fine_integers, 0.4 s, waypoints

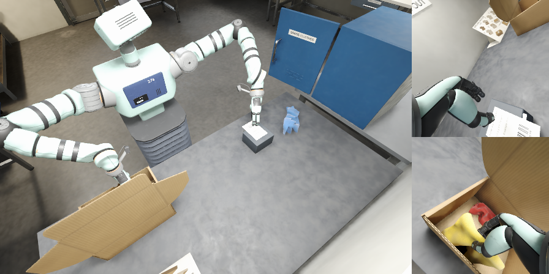R 359 -256 127, -34 -2 -94, 94 3 -34, 2, tips 13 33 103, 18 47 104, 3 48 105. L 424 370 174, 7 -5 -100, -85 52 -9, 35, tips 13 -16 104, 18 -63 106, 3 -63 106. Base. Camera 884 -138 925, -54 28 -79, 54 84 -7
35911,-25625,12731,-20090,-20705,3707,153,1268,3349,10316,1800,4703,10440,313,4821,10490,42425,36963,17417,-15189,27022,-1257,3452,1273,-1600,10438,1806,-6318,10568,331,-6306,10561,0,0,0

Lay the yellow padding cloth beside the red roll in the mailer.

43021,-25105,7628,-20114,-20430,2367,0,1314,3862,10178,1761,4264,10275,333,4694,10354,42403,36957,17427,-15189,27026,-1269,3429,1283,-1573,10439,1803,-6328,10567,333,-6313,10557,-2,-19,0
